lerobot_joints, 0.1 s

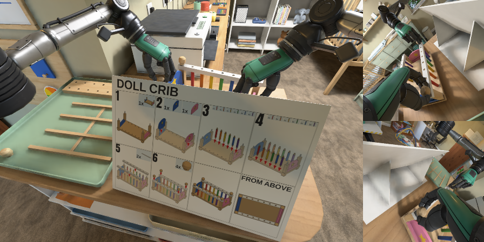R joints 103 36 -87 74 124 -79 -67, 556 -89 156, -1 0 -100, -23 97 1, 21, tips 14 28 124, 24 64 125, 6 65 126, -10 41 57, -22 41 51. L joints 103 33 -88 49 125 -85 -79, 634 191 156, 2 -1 -100, 6 100 -1, 20, tips 14 -28 124, 24 -63 126, 6 -65 125, -10 -41 57, -22 -41 51. Torso joints 187. Base. Head 11 34. Camera 173 18 454, 68 16 -71, 19 -98 -4
{"right_j1.pos": 102.7, "right_j2.pos": 35.6, "right_j3.pos": -86.8, "right_j4.pos": 73.9, "right_j5.pos": 124.3, "right_j6.pos": -79.0, "right_j7.pos": -67.3, "right_grip.pos": 22, "right_thumb_x.pos": 14.4, "right_thumb_y.pos": 28.5, "right_thumb_z.pos": 124.1, "right_index_x.pos": 24.4, "right_index_y.pos": 63.5, "right_index_z.pos": 125.3, "right_middle_x.pos": 6.0, "right_middle_y.pos": 64.8, "right_middle_z.pos": 125.6, "right_ring_x.pos": -9.8, "right_ring_y.pos": 41.3, "right_ring_z.pos": 56.8, "right_little_x.pos": -21.8, "right_little_y.pos": 41.0, "right_little_z.pos": 51.5, "left_j1.pos": 103.4, "left_j2.pos": 33.0, "left_j3.pos": -87.6, "left_j4.pos": 48.7, "left_j5.pos": 125.2, "left_j6.pos": -84.7, "left_j7.pos": -78.8, "left_grip.pos": 21, "left_thumb_x.pos": 14.2, "left_thumb_y.pos": -28.4, "left_thumb_z.pos": 124.2, "left_index_x.pos": 23.7, "left_index_y.pos": -62.8, "left_index_z.pos": 125.6, "left_middle_x.pos": 5.9, "left_middle_y.pos": -64.5, "left_middle_z.pos": 125.2, "left_ring_x.pos": -9.7, "left_ring_y.pos": -41.5, "left_ring_z.pos": 56.7, "left_little_x.pos": -21.6, "left_little_y.pos": -41.2, "left_little_z.pos": 51.3, "t1.pos": 187.2, "forward.pos": 0.0, "left.pos": 0.0, "turn_left.pos": 0.0, "pan.pos": 11.4, "tilt.pos": 34.3}

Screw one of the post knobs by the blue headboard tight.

{"right_j1.pos": 102.5, "right_j2.pos": 36.5, "right_j3.pos": -86.6, "right_j4.pos": 75.3, "right_j5.pos": 124.5, "right_j6.pos": -79.9, "right_j7.pos": -68.4, "right_grip.pos": 6, "right_thumb_x.pos": 15.5, "right_thumb_y.pos": 39.7, "right_thumb_z.pos": 121.1, "right_index_x.pos": 23.3, "right_index_y.pos": 57.8, "right_index_z.pos": 123.6, "right_middle_x.pos": 6.0, "right_middle_y.pos": 58.4, "right_middle_z.pos": 123.4, "right_ring_x.pos": -9.9, "right_ring_y.pos": 41.7, "right_ring_z.pos": 56.3, "right_little_x.pos": -21.2, "right_little_y.pos": 40.6, "right_little_z.pos": 51.8, "left_j1.pos": 103.2, "left_j2.pos": 38.5, "left_j3.pos": -87.5, "left_j4.pos": 58.5, "left_j5.pos": 124.5, "left_j6.pos": -81.2, "left_j7.pos": -73.6, "left_grip.pos": 5, "left_thumb_x.pos": 16.2, "left_thumb_y.pos": -38.4, "left_thumb_z.pos": 121.2, "left_index_x.pos": 22.8, "left_index_y.pos": -56.7, "left_index_z.pos": 123.6, "left_middle_x.pos": 5.9, "left_middle_y.pos": -59.4, "left_middle_z.pos": 123.1, "left_ring_x.pos": -10.5, "left_ring_y.pos": -42.1, "left_ring_z.pos": 56.1, "left_little_x.pos": -21.1, "left_little_y.pos": -40.7, "left_little_z.pos": 51.8, "t1.pos": 187.2, "forward.pos": -0.2, "left.pos": -0.1, "turn_left.pos": 0.0, "pan.pos": 11.4, "tilt.pos": 34.3}
